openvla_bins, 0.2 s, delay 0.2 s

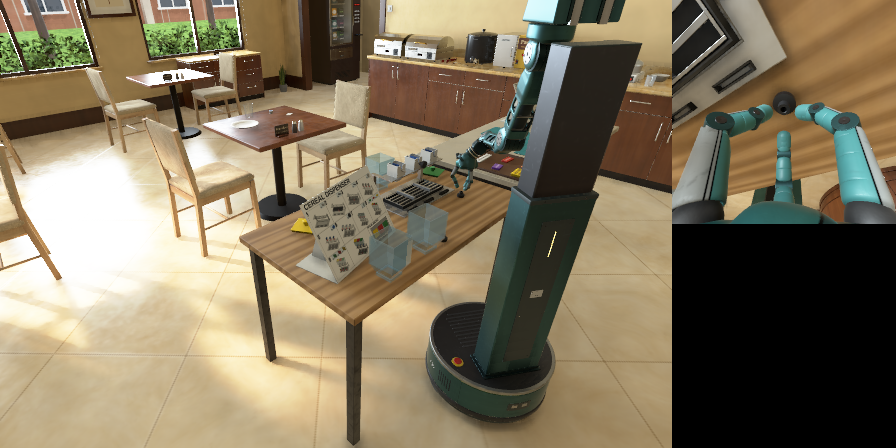R 609 -184 1893, -3 88 47, 96 16 -24, 32, tips 0 -24 153, 21 12 152, -21 12 152. Base. Camera 1613, -2 -86 -51

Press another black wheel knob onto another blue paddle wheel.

128 136 133 128 129 128 56 128 128 128 128 128 128 128 128 128 128 128 128
